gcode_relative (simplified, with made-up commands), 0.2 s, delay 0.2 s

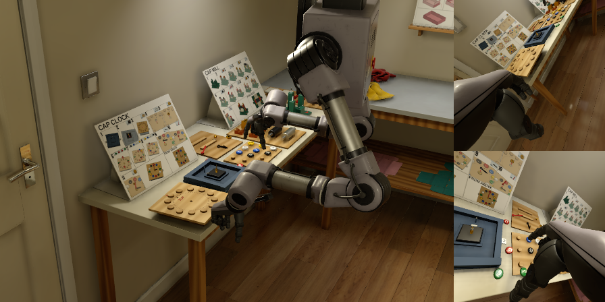R 337 -346 143, 1 -2 -100, 75 -66 2, 71, tips 15 -12 123, 26 104 124, 5 44 75, -11 40 66, -27 38 59. L 240 251 113, 0 0 -100, -72 70 0, 63, tips 15 -8 124, 24 -86 125, 5 -86 125, -11 -40 66, -27 -38 59. Base. Camera -193 1593 1037, 29 -86 -42, -95 -32 0

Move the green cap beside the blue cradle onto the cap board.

T1 G91 G1 X0.2 Y1.1 Z-0.1 A0.2 B0.1 C0.0 S71.3
T2 G91 G1 X0.0 Y0.0 Z0.0 A0.0 B0.0 C0.0 S62.9
